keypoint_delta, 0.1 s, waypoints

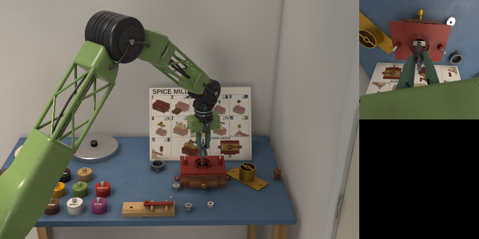R 82 867 1442, 0 100 0, -95 0 -31, 21. Base. Camera 1002, 0 46 89, 100 1 0

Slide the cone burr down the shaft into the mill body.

R500506500480500493519500506 B500500500
